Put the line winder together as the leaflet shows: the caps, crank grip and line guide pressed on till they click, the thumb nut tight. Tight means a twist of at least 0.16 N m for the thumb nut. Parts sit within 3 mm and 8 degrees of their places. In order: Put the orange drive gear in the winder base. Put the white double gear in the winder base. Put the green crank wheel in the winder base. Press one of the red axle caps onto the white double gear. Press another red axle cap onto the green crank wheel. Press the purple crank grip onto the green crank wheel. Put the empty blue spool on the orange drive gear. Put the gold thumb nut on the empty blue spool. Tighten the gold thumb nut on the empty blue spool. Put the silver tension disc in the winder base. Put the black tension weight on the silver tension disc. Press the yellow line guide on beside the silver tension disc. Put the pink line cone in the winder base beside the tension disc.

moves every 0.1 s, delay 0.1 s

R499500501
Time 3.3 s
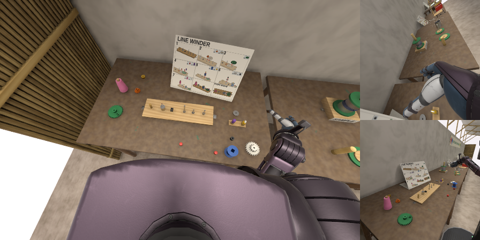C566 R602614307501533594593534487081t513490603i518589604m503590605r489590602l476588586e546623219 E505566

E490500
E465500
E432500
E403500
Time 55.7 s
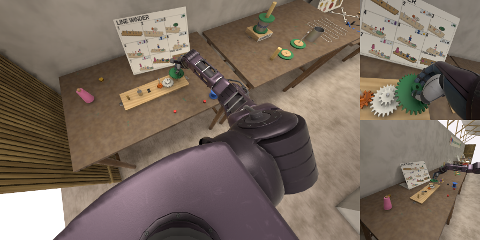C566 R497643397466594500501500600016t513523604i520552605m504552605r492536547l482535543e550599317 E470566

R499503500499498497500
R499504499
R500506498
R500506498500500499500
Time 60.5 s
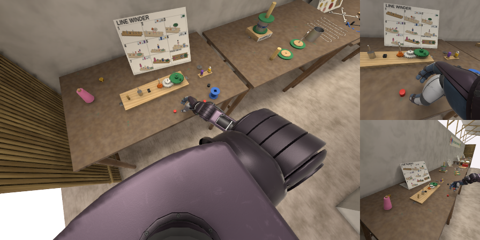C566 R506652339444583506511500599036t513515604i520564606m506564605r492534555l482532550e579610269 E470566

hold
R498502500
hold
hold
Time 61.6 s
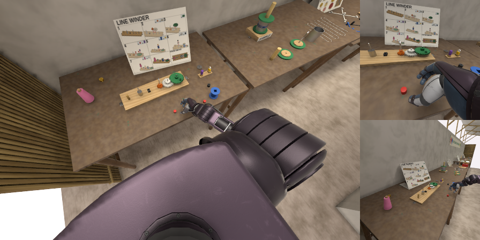C566 R505654338444583505510500599044t513505606i518576607m505547593r492534555l482532550e578611268 E470566

Rm500495480
Rm501499492
Ri499501499m501500496
Ri499499500m501500496
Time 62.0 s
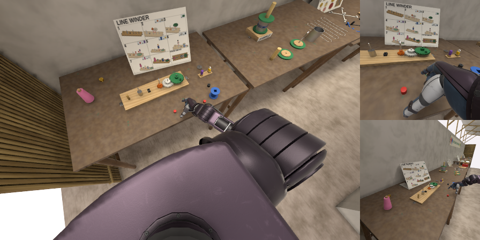C566 R505654338444583505510500599060t512490603i513589604m505536565r492534555l482532550e578611268 E470566

R495501500500502500500t500511501i499488501
R489502500500504500500i500483501m500500499e487509497
R484504500500507500500t500514501i500485501e479514493
R483505500501509500500t500511500i500487500
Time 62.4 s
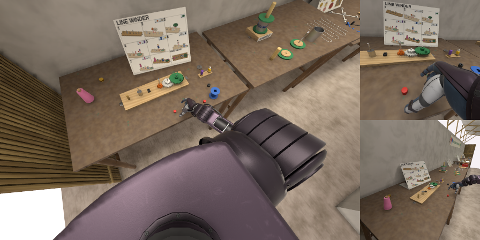C566 R503654338444582507512500599047t513498605i513578605m505537562r492534555l482532550e576613267 E470566

R483507500500510499500t500511500i500487500
R485509501500510499500t500512500
R488512501500508500500t500510500i500495500
R492514501501507500500t500499500
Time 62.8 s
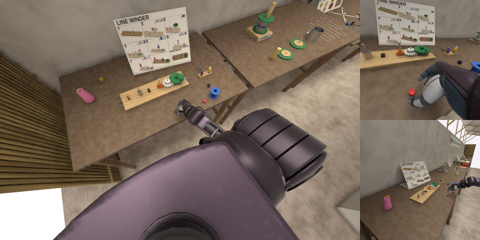C566 R498657339446583514524500597026t513511605i513562605m505536562r492534555l482532550e565619263 E470566

R495515500t501504499i501491499m500500499r500500499l500501499
R497514500t500503500i500499500m500501500r499500500l500501500
R497511500t501509499i501493499m500500499r500500499l500500499
R498508500t499503500i499503500m500500501r500500501l500500501
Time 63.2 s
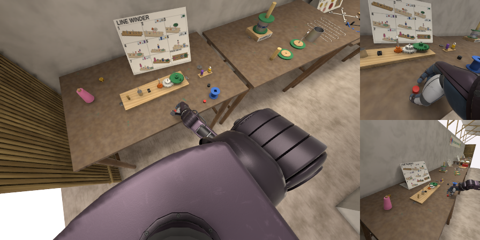C566 R495662339446583518530499595017t513516604i513556605m505537562r492534555l482533550e558622260 E470566

R498505500
R499503500
R499501500t500499500
hold
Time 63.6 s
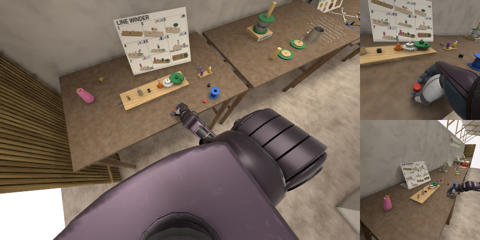C566 R495665339446583518530499595015t512520604i513559605m505537563r492534556l482533550e557622260 E470566

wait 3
R499500501
R499501501
hold
hold
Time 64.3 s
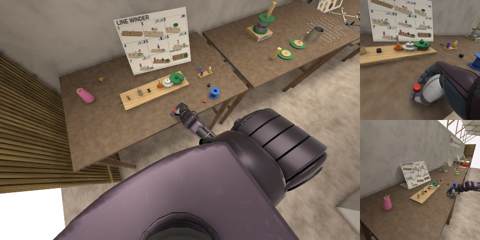C566 R495665340446583517530499595016t513519604i512559605m505537563r492534556l482533550e557622260 E470566

R499499500500501500500
hold
Rt500505500i500496500
hold
hold
